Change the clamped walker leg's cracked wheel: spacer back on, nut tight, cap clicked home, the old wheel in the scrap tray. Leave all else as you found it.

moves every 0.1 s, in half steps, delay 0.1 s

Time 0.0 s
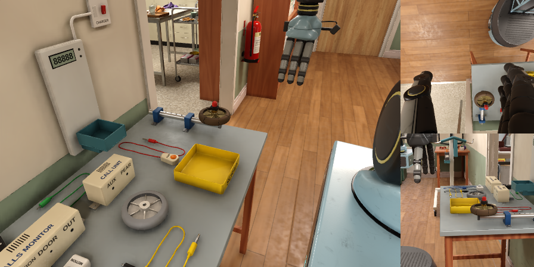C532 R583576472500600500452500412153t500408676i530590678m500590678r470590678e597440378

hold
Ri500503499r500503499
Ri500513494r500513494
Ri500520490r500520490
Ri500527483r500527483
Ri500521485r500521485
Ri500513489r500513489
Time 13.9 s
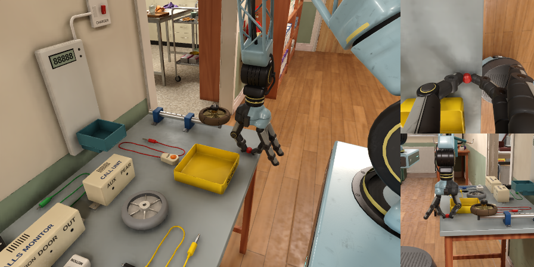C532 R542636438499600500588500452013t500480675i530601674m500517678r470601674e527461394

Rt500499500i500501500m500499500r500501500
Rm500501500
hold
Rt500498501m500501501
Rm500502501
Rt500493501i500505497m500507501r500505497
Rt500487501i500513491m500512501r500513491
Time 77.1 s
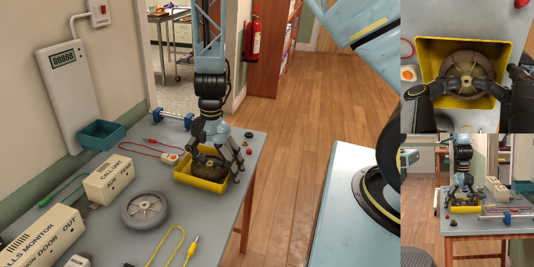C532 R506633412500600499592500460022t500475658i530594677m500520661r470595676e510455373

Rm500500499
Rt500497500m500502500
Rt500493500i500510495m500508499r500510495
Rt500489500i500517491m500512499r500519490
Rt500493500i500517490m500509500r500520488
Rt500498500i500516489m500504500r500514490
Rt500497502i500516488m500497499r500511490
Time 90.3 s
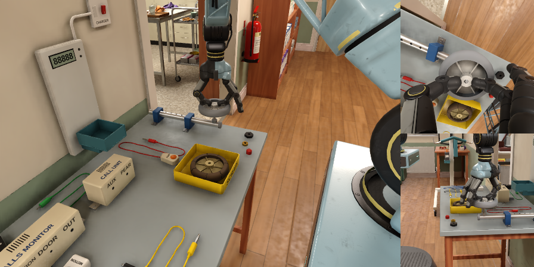C532 R512614476500600499600500499019t500476658i530595676m500519660r470595676e517466392

R500534500
R500522500
R499512498
R499506498
hold
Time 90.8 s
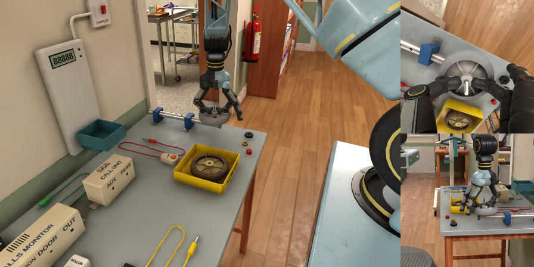C532 R512620476500600499600500499019t500476658i530595676m500519660r470595676e516469395

hold
Rt500509496m500485492
Rt500500501m500499500
Rt500499500m500500501
Rm500501500
Rt500499499
Rt500499499m500500499
R500502500t500495500i500502499m500504500r500502499
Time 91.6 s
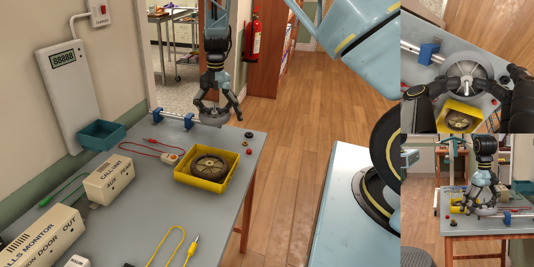C532 R512620476500600499600500499023t500474658i530595676m500521661r470595676e516469395

Rt500492500i500514492m500508499r500515492
Ri500520489r500517491
Rt500494501i500518489m500504500r500516490
Rt500496501i500513491r500515489
Ri500511492r500512491
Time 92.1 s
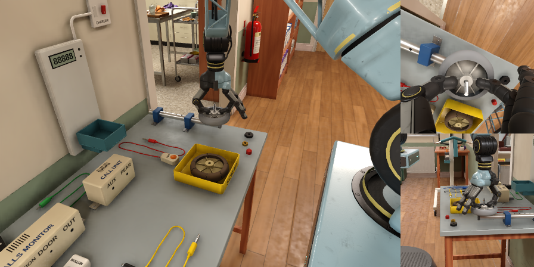C532 R512620476500600499600500499036t500468657i530616664m500527660r470615664e517469395

R500494500i500508494r500509493
R500482500t500498501i500504496
R500462500t500502500i500501499m500498499
R499442498t500507498i500499500m500493497r500497503
R500432500t500503500i500503497m500499500r500501499
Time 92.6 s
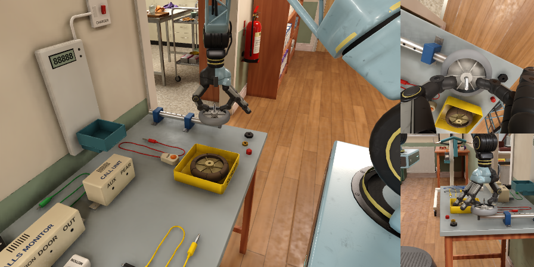C532 R512614476500600499600500499034t500469657i530621661m500525659r470624658e517466392

R504438498t500502500m500498500r500500499
R514448491500498500500t500500501m500503502r500501498
R528462475500490500500
R546470458500482500500r500503497
R564480444500474500500i500505496m500501500r500503497
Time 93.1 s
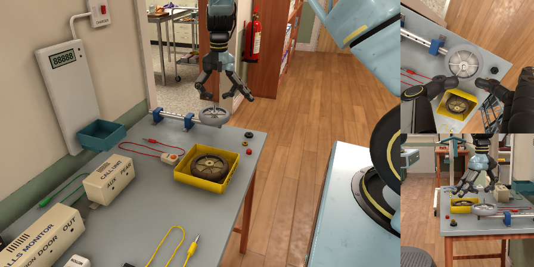C532 R517602471500600500600500505033t500470658i530620661m500526660r470619662e522456385

R575492435500472500500r500503497
R581504429498470501500r500506494
R574520433497474499500
R563536443497484499500
R546556458499492498500
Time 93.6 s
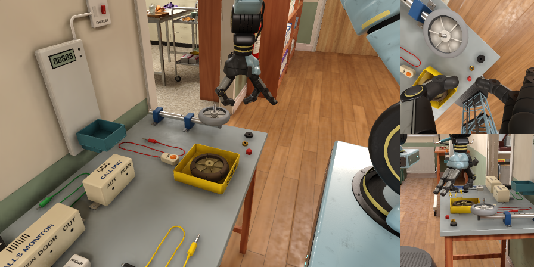C532 R536604456499600500596501527033t500470658i530624657m500527660r470619662e534447381

R534576470
R520586481
R510586493
R501572497
R500556500
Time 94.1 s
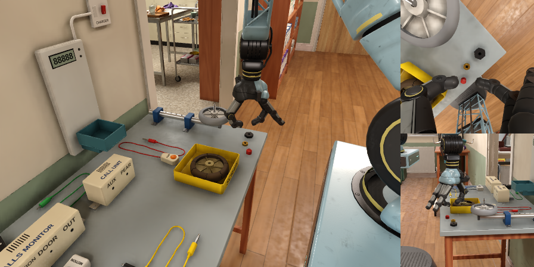C532 R541624451500600499596500528033t500470658i530625657m500527660r470619662e535456392

R500534500
R500516500
hold
hold
hold
R500508500
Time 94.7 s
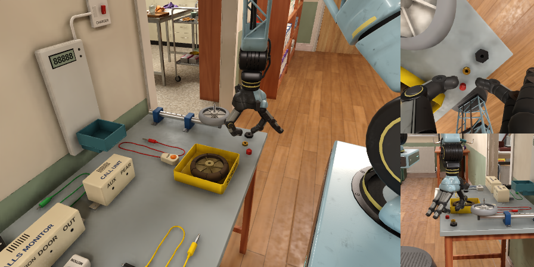C532 R540628451500600500596500528033t500470658i530625657m500527660r470619662e535459395

R500522500
R498534501
R498540501
R500536500
R502530499
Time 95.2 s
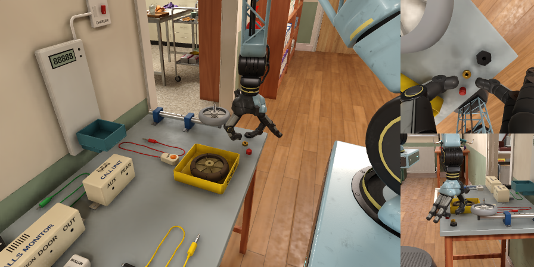C532 R540635452500600499596500528033t500470658i530625657m500527660r470619662e534464400

R500520500
R500514500
R500506500
hold
hold
